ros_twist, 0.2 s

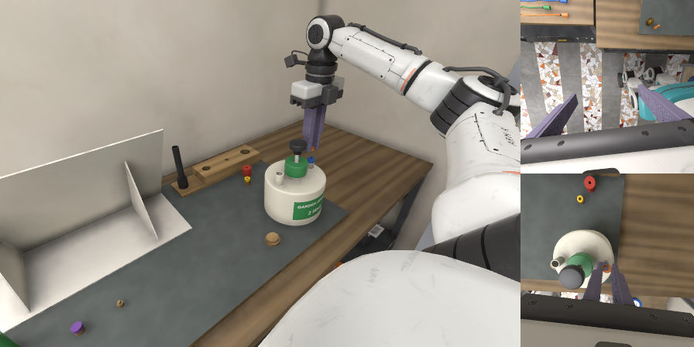R 386 -610 185, 0 0 -100, -26 -97 0, 17. L 230 340 371, 0 0 -100, 0 -100 0, 128. Base. Head -51 35. Camera 125 -69 503, 51 -64 -57, -78 -62 0

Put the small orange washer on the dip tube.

right_twist: {linear: {x: -0.021, y: 0.012, z: -0.021}, angular: {x: 0.00, y: 0.00, z: 0.00}}
right_gripper: {position: 0.013}
left_twist: {linear: {x: 0.000, y: 0.000, z: 0.000}, angular: {x: 0.00, y: 0.00, z: 0.00}}
left_gripper: {position: 0.128}
cmd_vel: {linear: {x: 0.000, y: 0.000}, angular: {z: 0.00}}
head: {pan: 0.00, tilt: 0.00}
